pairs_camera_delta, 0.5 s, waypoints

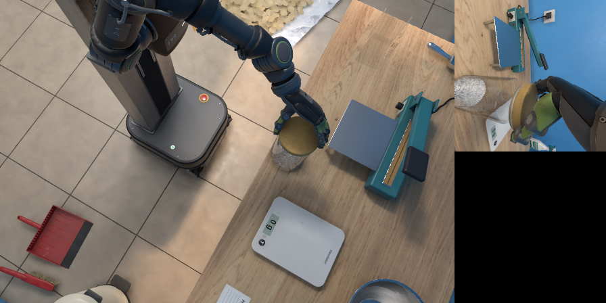R 178 -40 815, -13 82 57, 98 19 -5, 83, tips 16 -7 111, 25 106 107, 7 103 114, -11 96 111, -29 94 93. Camera 981, 1 -27 -96

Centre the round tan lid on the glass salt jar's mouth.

position x=+3 y=-4 z=+12 rotation rx=+0.2 ry=+0.0 rz=+0.0 grip=-3 thumb thumb_x=+0 thumb_y=+10 thumb_z=+1 index index_x=+0 index_y=-11 index_z=+5 middle middle_x=+0 middle_y=-2 middle_z=+0 ring ring_x=+0 ring_y=+0 ring_z=+0 little little_x=+0 little_y=+0 little_z=+0
